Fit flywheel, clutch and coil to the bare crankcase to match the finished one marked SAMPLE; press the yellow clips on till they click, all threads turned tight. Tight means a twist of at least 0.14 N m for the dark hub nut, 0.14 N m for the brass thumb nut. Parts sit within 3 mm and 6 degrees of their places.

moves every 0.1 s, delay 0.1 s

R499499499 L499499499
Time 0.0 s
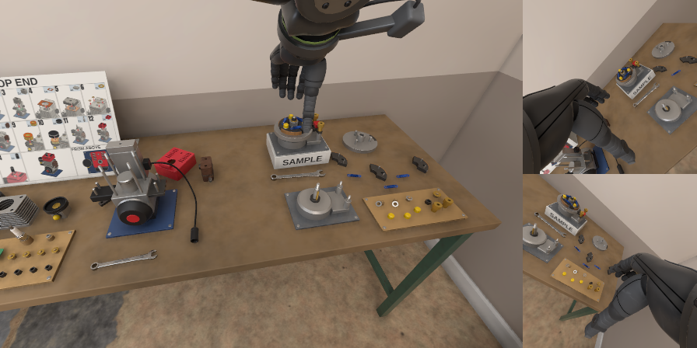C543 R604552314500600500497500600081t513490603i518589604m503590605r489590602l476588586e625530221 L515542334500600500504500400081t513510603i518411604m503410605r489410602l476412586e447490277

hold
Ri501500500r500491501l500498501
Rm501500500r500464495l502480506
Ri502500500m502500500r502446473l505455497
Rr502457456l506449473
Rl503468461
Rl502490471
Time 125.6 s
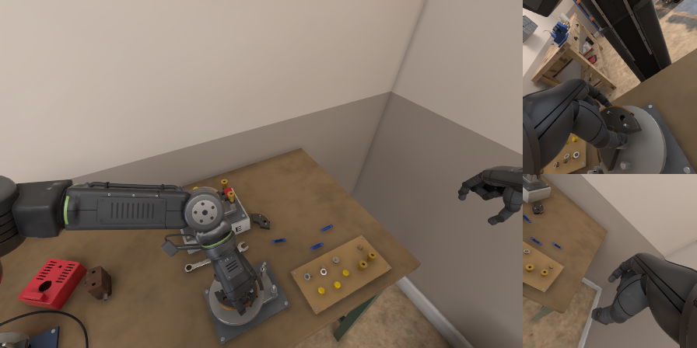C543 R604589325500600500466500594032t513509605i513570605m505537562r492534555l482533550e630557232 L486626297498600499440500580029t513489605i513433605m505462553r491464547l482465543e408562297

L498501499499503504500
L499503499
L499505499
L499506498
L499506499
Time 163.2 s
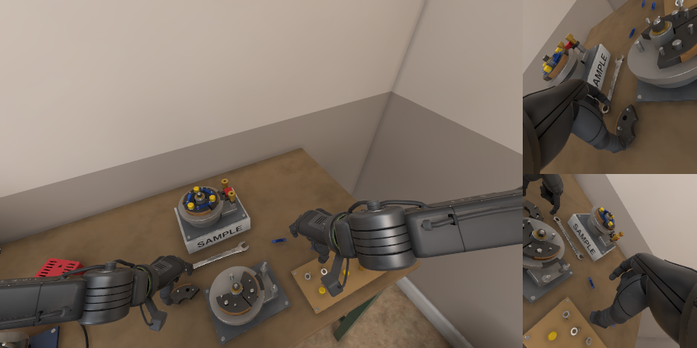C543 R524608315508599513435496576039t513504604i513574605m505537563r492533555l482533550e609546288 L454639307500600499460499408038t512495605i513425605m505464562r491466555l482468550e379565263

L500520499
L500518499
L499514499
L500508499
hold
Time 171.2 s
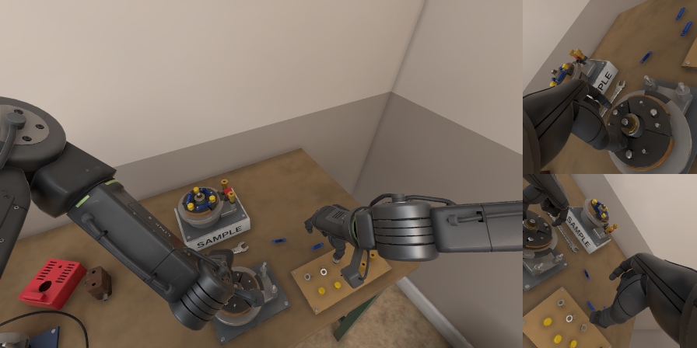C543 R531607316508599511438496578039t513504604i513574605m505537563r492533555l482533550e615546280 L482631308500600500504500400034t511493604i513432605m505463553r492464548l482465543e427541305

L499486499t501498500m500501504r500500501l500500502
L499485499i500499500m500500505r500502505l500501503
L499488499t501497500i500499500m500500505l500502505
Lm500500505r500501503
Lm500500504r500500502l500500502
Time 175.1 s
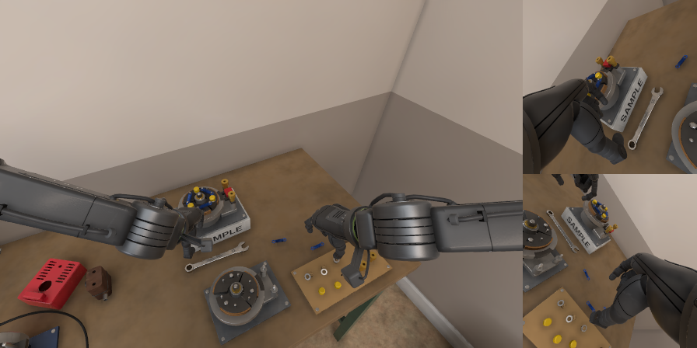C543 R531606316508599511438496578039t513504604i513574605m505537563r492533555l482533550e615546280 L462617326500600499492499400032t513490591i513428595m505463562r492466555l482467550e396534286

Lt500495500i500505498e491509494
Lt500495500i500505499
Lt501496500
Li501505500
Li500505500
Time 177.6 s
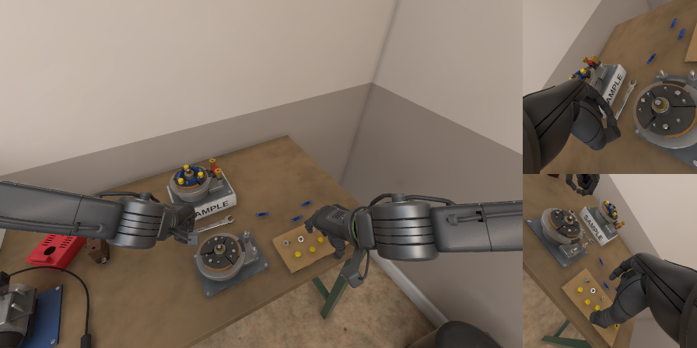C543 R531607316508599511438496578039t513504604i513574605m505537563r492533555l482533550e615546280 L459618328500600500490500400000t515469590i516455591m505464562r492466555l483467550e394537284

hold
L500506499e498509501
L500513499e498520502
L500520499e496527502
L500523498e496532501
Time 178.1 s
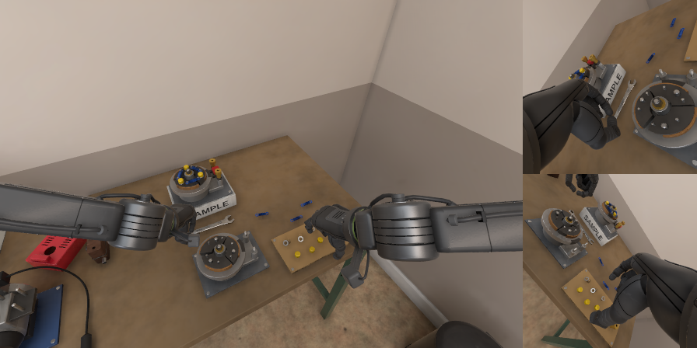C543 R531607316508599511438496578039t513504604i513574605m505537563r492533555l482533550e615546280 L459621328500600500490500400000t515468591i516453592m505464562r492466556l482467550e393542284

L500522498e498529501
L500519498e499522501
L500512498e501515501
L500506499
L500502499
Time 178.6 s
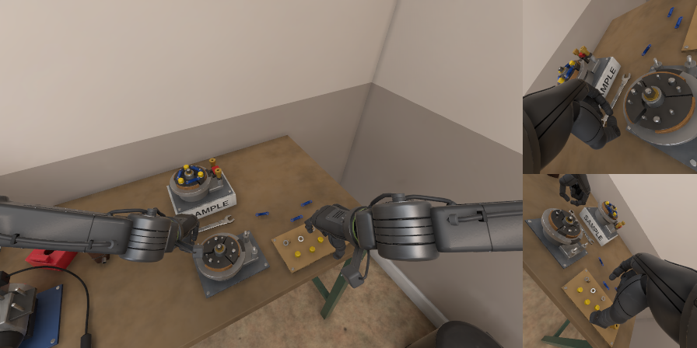C543 R531606316508599511438496578039t513504604i513574605m505537563r492533555l482533550e615546280 L459628328500600500490500400000t515468591i516453592m505464562r492466556l482467550e392550285

hold
hold
hold
L500506499
L500513499
L500518499
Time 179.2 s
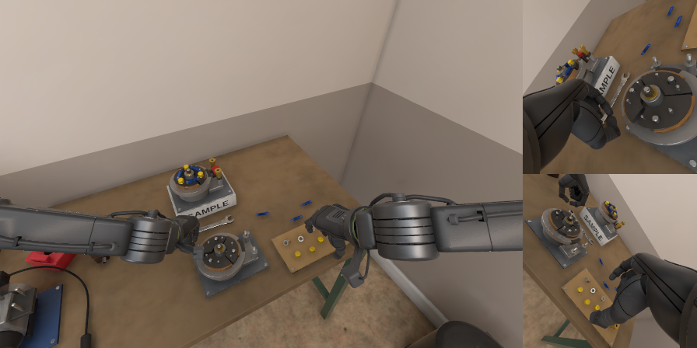C543 R531606316508599511438496578039t513504604i513574605m505537563r492533555l482533550e615546280 L459630328500600500490500400000t515468591i516453592m505464562r492466556l482467550e392551285

L500519499
L502514499
L504508499
L504503498
hold
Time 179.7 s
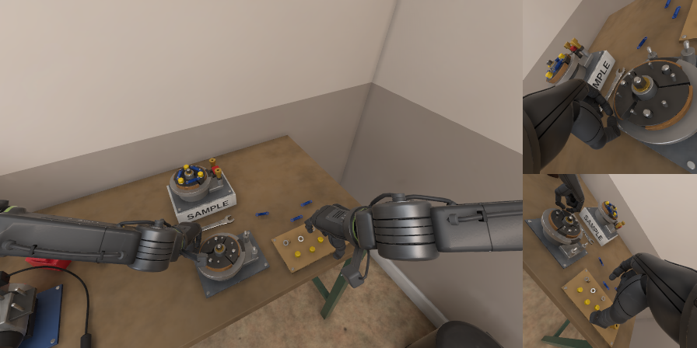C543 R531606316508599511438496578039t513504604i513574605m505537563r492533555l482533550e615546280 L460636328500600500490500400000t515468591i516453592m505464562r492466556l482467550e394555286

L501500499
hold
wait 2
L501499499
L502499499
hold
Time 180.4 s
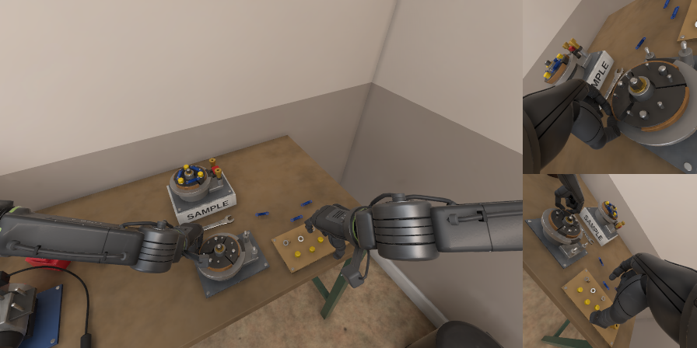C543 R531606316508599511438496578039t513504604i513574605m505537563r492533555l482533550e615546280 L461636328500600500490500400000t515468591i516453592m505464562r492466556l482467550e394555286

L502500499
hold
hold
hold
L498497499
L496493500
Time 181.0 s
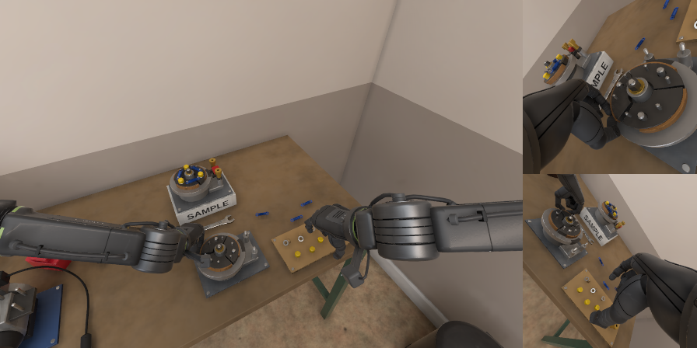C543 R531606316508599511438496578039t513504604i513574605m505537563r492533555l482533550e615546280 L461636328500600500490500400000t515468591i516453592m505464562r492466556l482467550e395555287

L496485500e496488497
L498478499e496484496
L499470499e497480496
L500466499
L500465499
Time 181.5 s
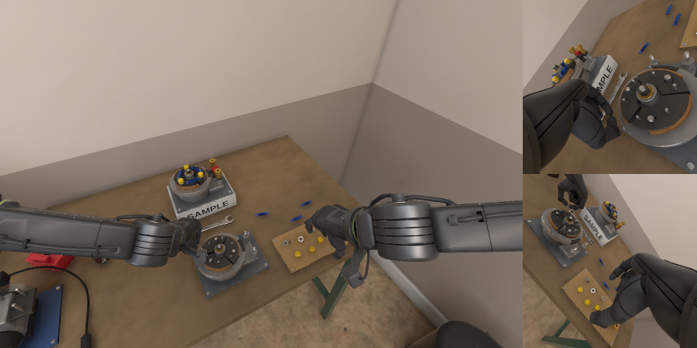C543 R531607316508599511438496578039t513504604i513574605m505537563r492533555l482533550e615546280 L460630328500600500490500400000t515468591i516453592m505464562r492466556l482467550e393551285

L500470499
L500480499
hold
hold
hold
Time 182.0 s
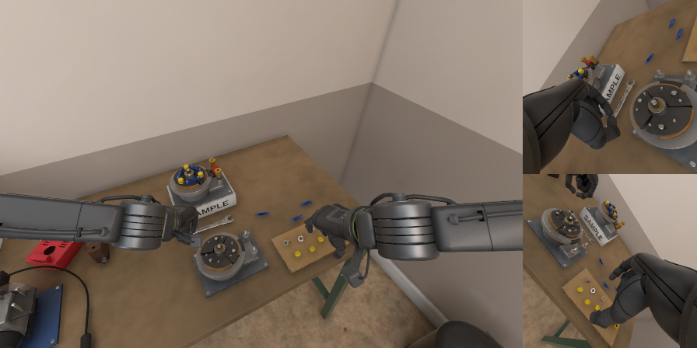C543 R531606316508599511438496578039t513504604i513574605m505537563r492533555l482533550e615546280 L460619328500600500490500400000t515468591i516453592m505464562r492466556l482467550e391545283

hold
L500505499
L499512499
L499518499
L499521499
L499520499e504510505
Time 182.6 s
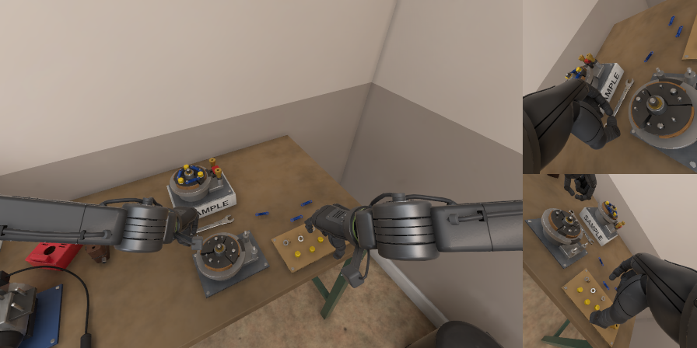C543 R531606316508599511438496578039t513504604i513574605m505537563r492533555l482533550e615546280 L460622328500600500490500400000t515468591i516453592m505464562r492466556l482467550e391547284

L499517498e503508504
L499511498
hold
hold
hold
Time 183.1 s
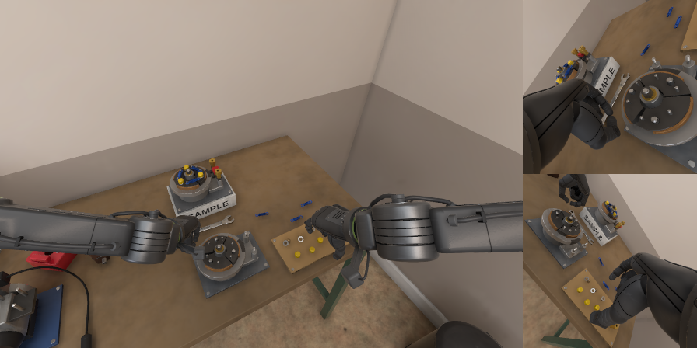C543 R531607316508599511438496578039t513504604i513574605m505537563r492533555l482533550e615546280 L460629328500600500490500400000t515468591i516453592m505464562r492466556l482467550e392551285

hold
L500506499
L500512499
L500517499
L501518499
L502514499
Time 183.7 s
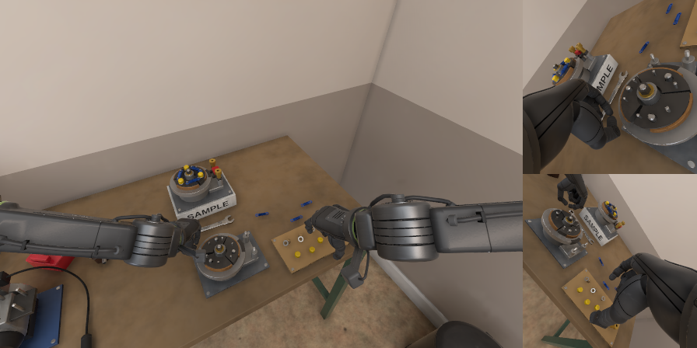C543 R531607316508599511438496578039t513504604i513574605m505537563r492533555l482533550e615546280 L460633328500600500490500400000t515468591i516453592m505464562r492466556l482467550e393554286

L503509499
hold
hold
hold
hold
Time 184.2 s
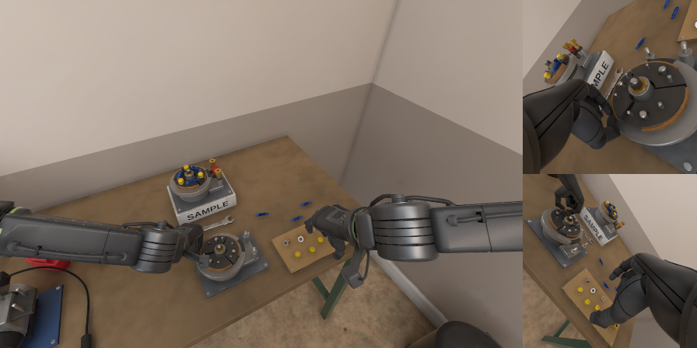C543 R531607316508599511438496578039t513504604i513574605m505537563r492533555l482533550e615546280 L461637328500600500490500400000t515468591i516453592m505464562r492466556l482467550e394556287

hold
L501500499
L502500499
L503500499
hold
L501499499
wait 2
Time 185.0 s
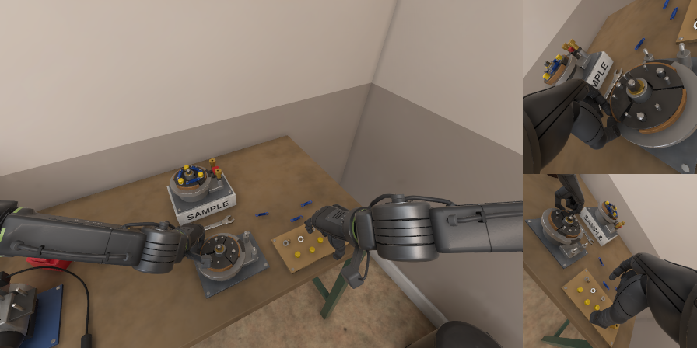C543 R531607316508599511438496578039t513504604i513574605m505537563r492533555l482533550e615546280 L461637328500600500490500400000t515468591i516453592m505464562r492466556l482467550e395556287

L498497499
L496493500
L496486500e497488498
L498478500
L499470499
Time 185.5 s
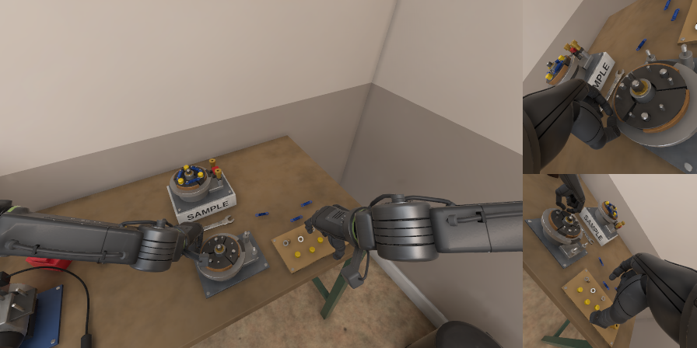C543 R531607316508599511438496578039t513504604i513574605m505537563r492533555l482533550e615546280 L460634328500600500490500400000t515468591i516453592m505464562r492466556l482467550e394553286

L500465499
L500465499
L500470499
L500481499
L500490499
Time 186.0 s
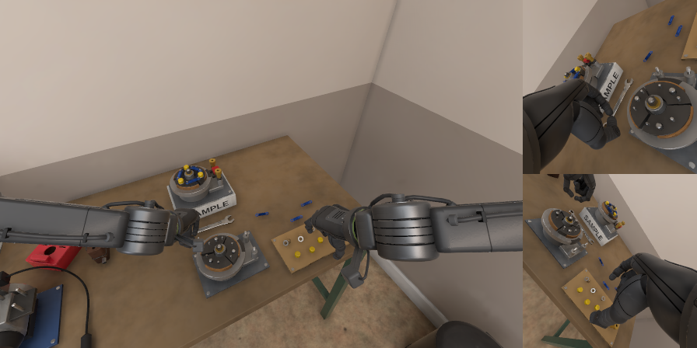C543 R531607316508599511438496578039t513504604i513574605m505537563r492533555l482533550e615546280 L460622328500600500490500400000t515468591i516453592m505464562r492466556l482467550e391547284

hold
hold
hold
L500505499e503500503
L499512499
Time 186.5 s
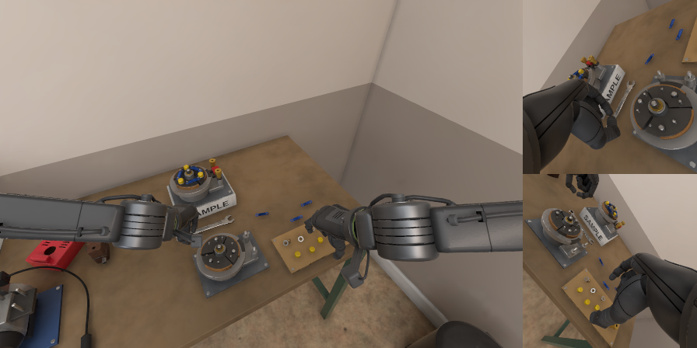C543 R531607316508599511438496578039t513504604i513574605m505537563r492533555l482533550e615546280 L460619328500600500490500400000t515468591i516453592m505464562r492466556l482467550e391545283

L499518499
L499521499
L499520499
L499517499
L499511498
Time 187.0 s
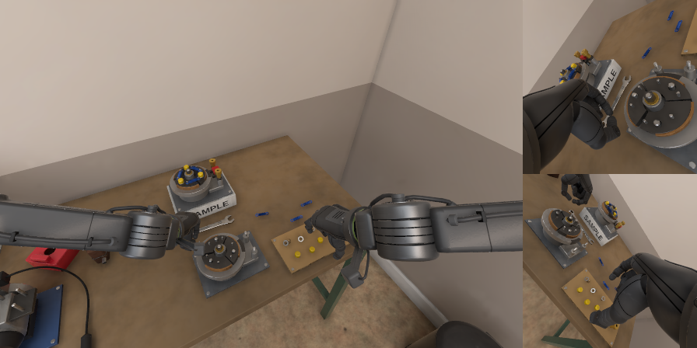C543 R531607316508599511438496578039t513504604i513574605m505537563r492533555l482533550e615546280 L460627328500600500490500400000t515468591i516453592m505464562r492466556l482467550e392549284

hold
hold
hold
hold
L501506499
L501512499
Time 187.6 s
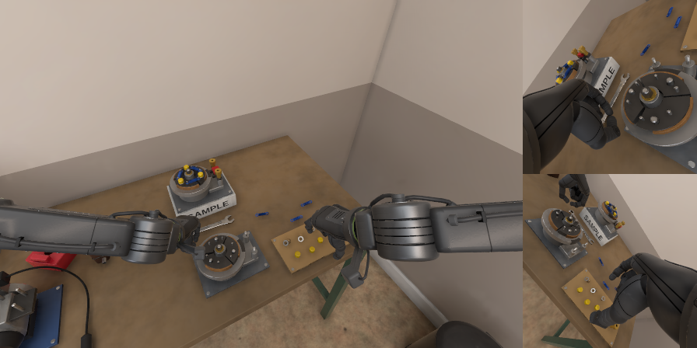C543 R531607316508599511438496578039t513504604i513574605m505537563r492533555l482533550e615546280 L460629328500600500490500400000t515468591i516453592m505464562r492466556l482467550e392551285

L501517499
L500517499e507508506
L501514499e507506506
L502509499e505506504
L503505499e503504503
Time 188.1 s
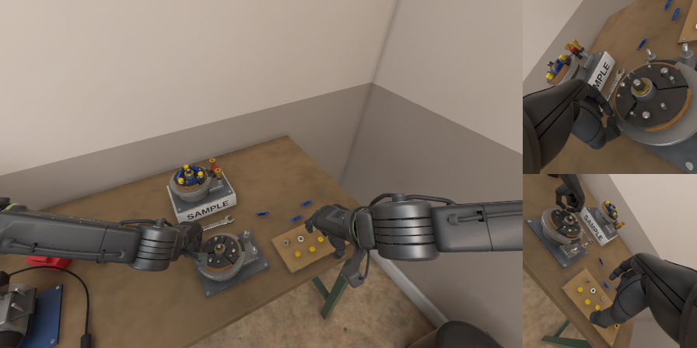C543 R531606316508599511438496578039t513504604i513574605m505537563r492533555l482533550e615546280 L460635328500600500490500400000t515468591i516453592m505464562r492466556l482467550e394554286

hold
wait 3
L500499499
L501499499
hold
L502499499
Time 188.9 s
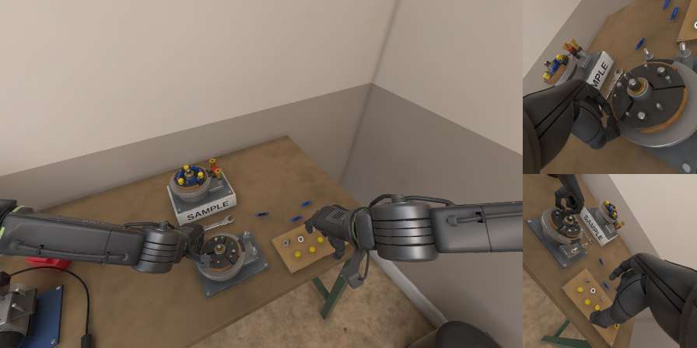C543 R531607316508599511438496578039t513504604i513574605m505537563r492533555l482533550e615546280 L461637328500600500490500400000t515468591i516453592m505464562r492466556l482467550e395555287

hold
hold
hold
L498497499
L497493500
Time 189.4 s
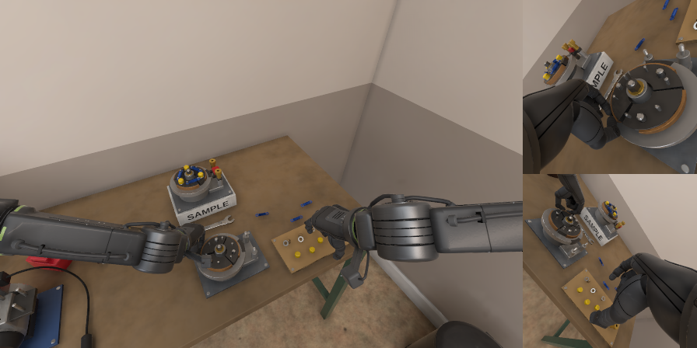C543 R531607316508599511438496578039t513504604i513574605m505537563r492533555l482533550e615546280 L462637328500600500490500400000t515468591i516453592m505464562r492466556l482467550e395555287

L496485500
L498478500
L499470499
L500466499e496478495
L500466499
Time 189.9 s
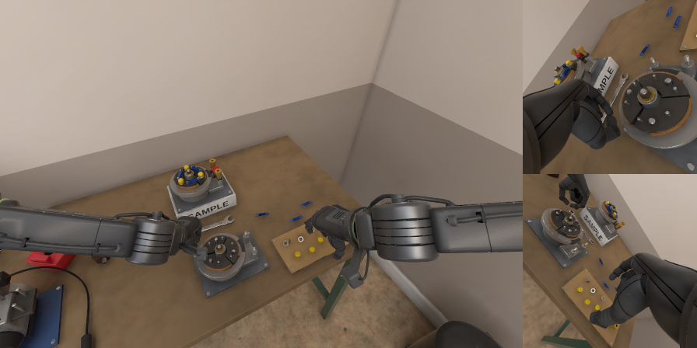C543 R531607316508599511438496578039t513504604i513574605m505537563r492533555l482533550e615546280 L461627328500600500490500400000t515468591i516453592m505464562r492466556l482467550e392550285

L500471499
L500480499
hold
hold
hold
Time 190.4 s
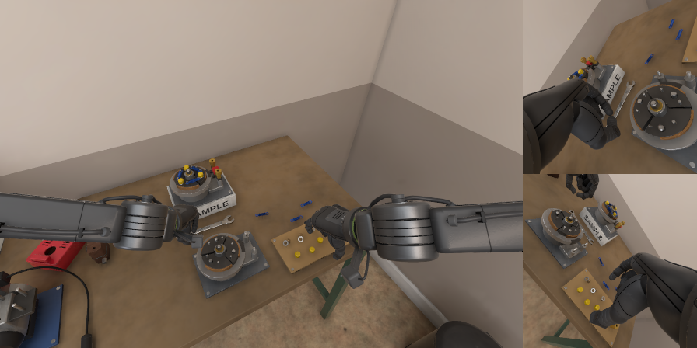C543 R531607316508599511438496578039t513504604i513574605m505537563r492533555l482533550e615546280 L460620328500600500490500400000t515468591i516453592m505464562r492466556l482467550e391545284

hold
R508497519500501500500 L506498505500499500500t500506500i499494500
R517495537499502501500 L512498512500498500500t500508500i499492500
R528492545499504501500 L521504521500496500500
R537491538499505502500 L528511528500494500500i499497500
R546488524499506502500 L535519534501492500500e545511536
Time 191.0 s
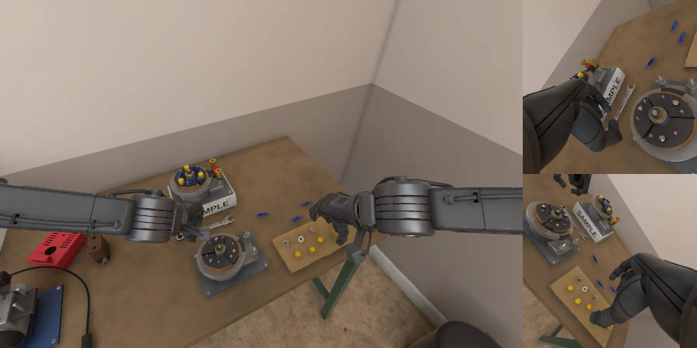C543 R536606326507599510439497580039t513504604i513574605m505537563r492533555l482533550e617546279 L464620332500600500492500400007t515475591i515446592m505464562r492466556l482467550e395545287

R553486513499507502500 L540522539501491500500
R558485505498507502500 L544525542501490500500
R561485502498508502500 L546526544501490500500
R563484500498508502500 L545527543501490500500
R563484498497508502500 L542528542501490500500e562527519
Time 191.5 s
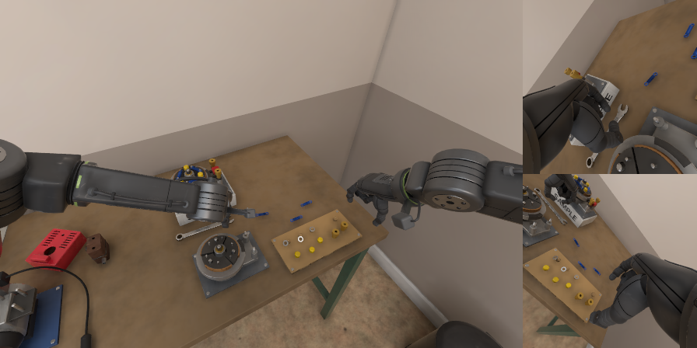C543 R560600332505600506449497586039t513504604i513574605m505537563r492533555l482533550e626549258 L482630350500600499507499400009t515476591i514445592m505464562r492466556l482467550e421554304

R563484496497508501500 L536528536501491500500
R562484494497508501500 L530527530502492499500
R560485492498507501500 L523525522502494499500
R556485490498507502500 L516521515
R550486489498506502500e500512474 L508514508501498500500
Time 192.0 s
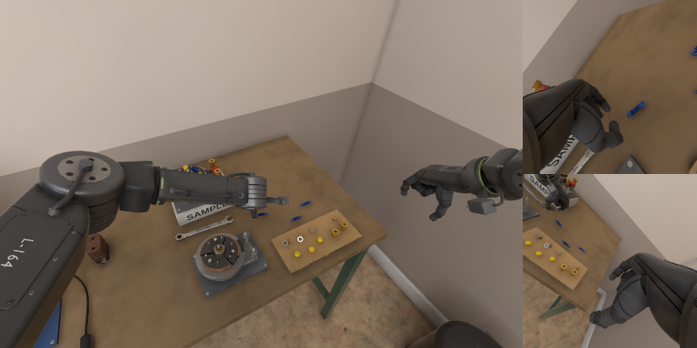C543 R586594331502600502458499591039t513504604i513574605m505537563r492533555l482533550e629554241 L495641364500600499518499402009t515476591i514445592m505464562r492466556l482467550e441564307

R543488487498506501500e500512479
R535491486499504501500 L500502501
R527493485499504500500
R516496488
R507497493
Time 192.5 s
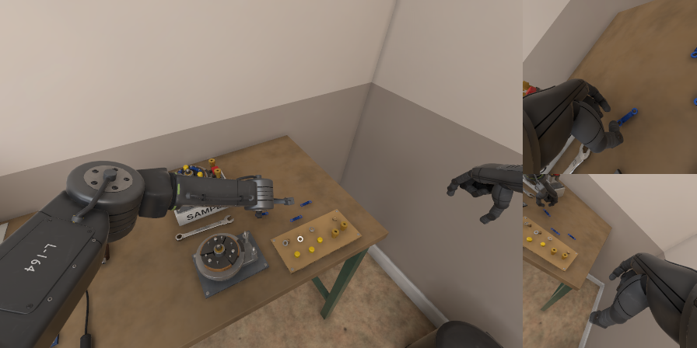C543 R602590326500600501465499593039t513504604i513574605m505537563r492533555l482533550e629558233 L497644366500600500519500402009t515476591i514445592m505464562r492466556l482467550e443566307

hold
R499499499500500500500
hold
R499499499
hold
hold
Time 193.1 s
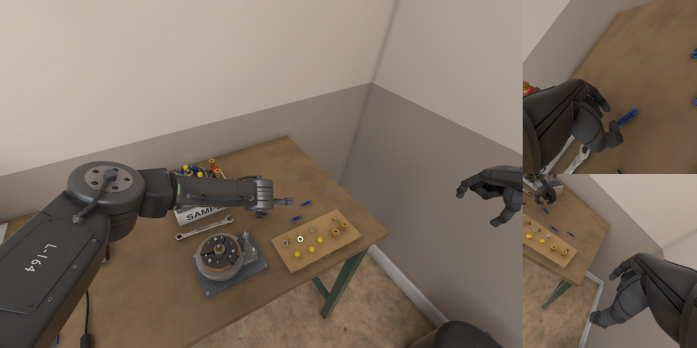C543 R604589325500600500466500594039t513504604i513574605m505537563r492533555l482533550e629558232 L497644366500600500519500402009t515476591i514445592m505464562r492466556l482467550e443566307

hold
R498499499 L498499499
hold
hold
R498499499
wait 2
L499504499
L498509499
L498515500
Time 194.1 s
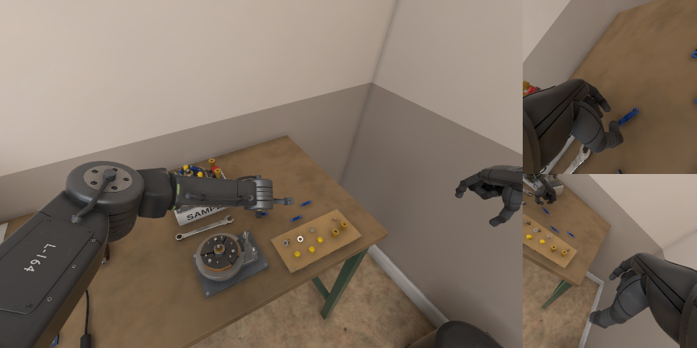C543 R604589325500600500466500594039t513504604i513574605m505537563r492533555l482533550e629558232 L497644366500600500519500402009t515476591i514445592m505464562r492466556l482467550e443566307

L498517500
L499515499
L499512499
hold
L499503499
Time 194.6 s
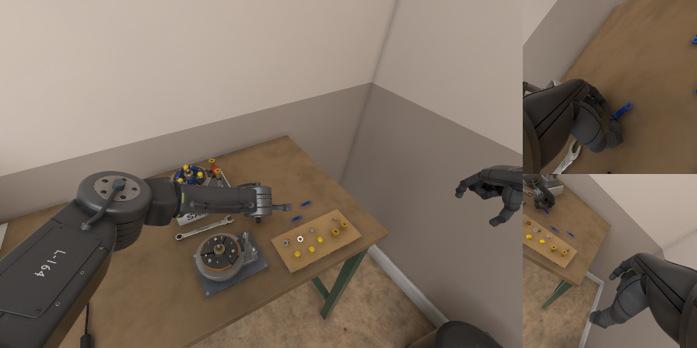C543 R604589325500600500466500594039t513504604i513574605m505537563r492533555l482533550e629558232 L496651366500600500519500402009t515476591i514445592m505464562r492466556l482467550e444571306

hold
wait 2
Lt500497500i500503500
Lt500495500i501505500
hold
Li501505501
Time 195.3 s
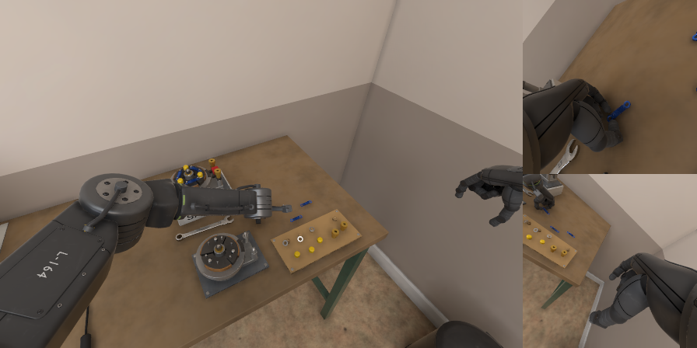C543 R604589325500600500466500594039t513504604i513574605m505537563r492533555l482533550e629558232 L496652366500600500519500402004t515473591i515448591m505464562r492466556l482467550e444571306

Li500504501
Lt500499500i500505501
Lt500502500i500501500
Lt500499498i500502498r500500499l500500499
Lt501496497i501504497m500500497r500500497l501500498
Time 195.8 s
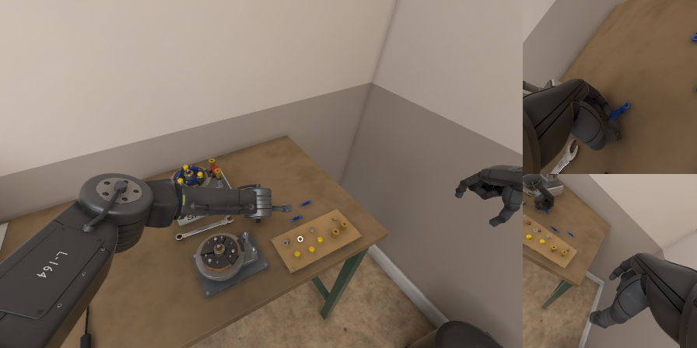C543 R604589325500600500466500594039t513504604i513574605m505537563r492533555l482533550e629558232 L496652366500600500519500402002t515472591i516453592m505464562r492466556l482467550e444571306

Li501503498
Lt501495499i501504499l501500498
Lm500500497r500500498l500500498
L499500499t500496499r500500498l500500498
Lt500495498i500505498m500500497r500500498l500500498
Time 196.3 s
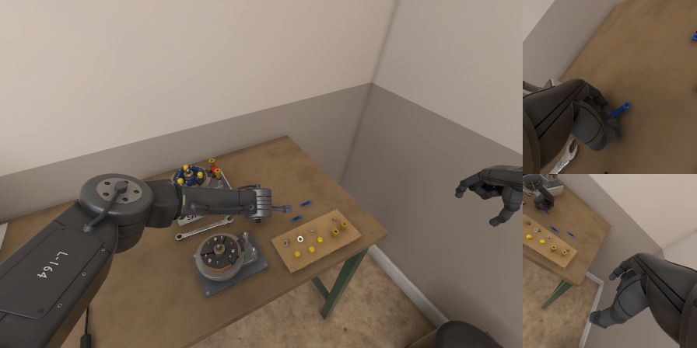C543 R604589325500600500466500594039t513504604i513574605m505537563r492533555l482533550e629558232 L496652366500600500519500402000t515470590i516454591m505463558r492466552l482467547e444571306

Lm500500497r500500498l500500498
hold
Lm500500498r500500498l500499498
hold
hold
L499494499m500499499r500499499l500499499
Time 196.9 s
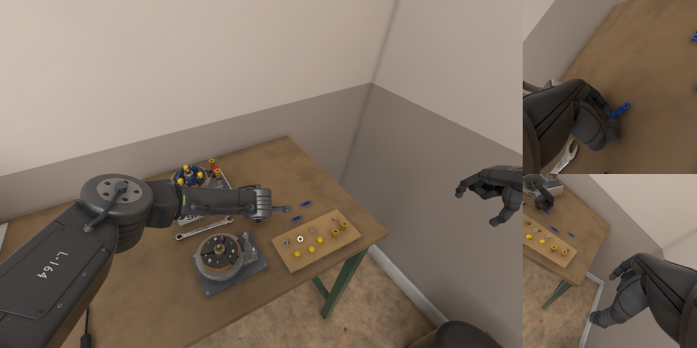C543 R604589325500600500466500594039t513504604i513574605m505537563r492533555l482533550e629558232 L496652366500600500519500402000t515470590i516454591m506463554r492467549l482466544e444571306

L499489498500502500500
L498481494499511499500
L496477490498523499500r499499499
L494476485497533500500e465475500
L492477482496540500500e465472499
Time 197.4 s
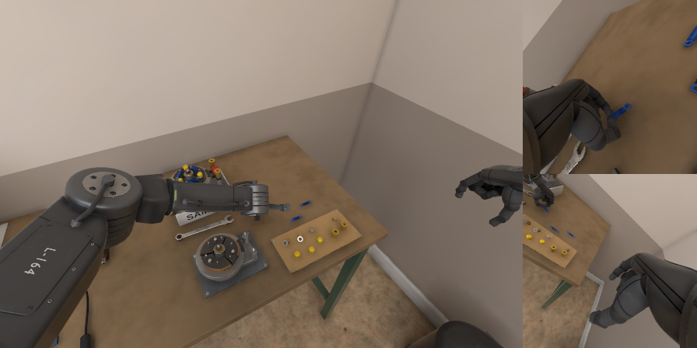C543 R604589325500600500466500594039t513504604i513574605m505537563r492533555l482533550e629558232 L496646364500600499504499400000t515470590i516455591m506462553r492465548l482465543e436566307

L492479479496543501500e467471497
L492481478496544501500t501496498i501504498m500500501r500499501l500500501e471472496
L492482476496544501500e477471496
Re500499502 L491482476496544502500e482473496
L491482476496544502500
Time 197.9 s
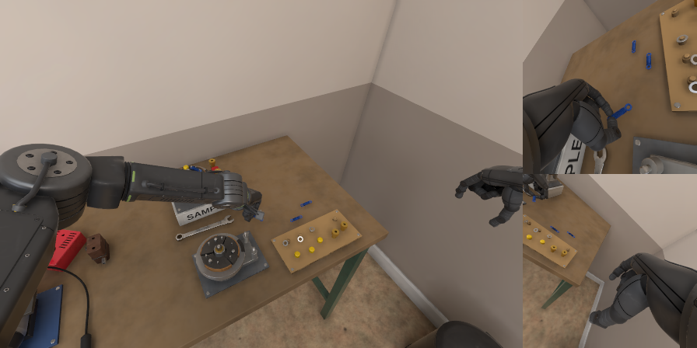C543 R604589325500600500466500594039t513504604i513574605m505537563r492533555l482533550e629558232 L493638355495600494446493416000t515470590i516455591m506462554r491464548l482465544e425554305

L492482476497544502500
L492483475497544502500
L492484473498544503500
L491486472498544503500
L491487472498544503500t500495498m500500499r500500498l500500499
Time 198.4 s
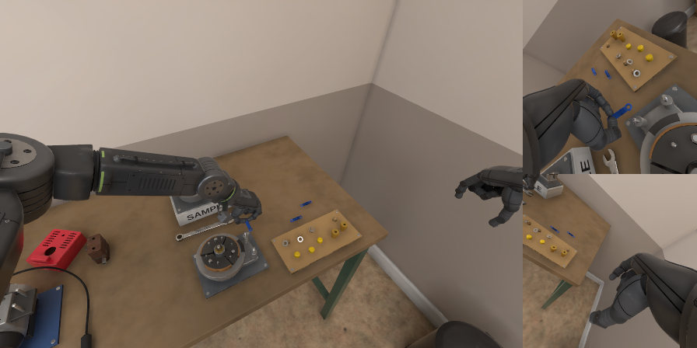C543 R604590325500600500466500594039t513504604i513574605m505537563r492533555l482533550e629558232 L489632345487599496407487465000t515470590i516455591m506462554r491464549l482465544e417553302

L491489471498544504500e495508498
L491490471499544504500e496504498
L491491471500545504500e500502500
L490492470500545504500e500501500
L490494470501544504500e502498501
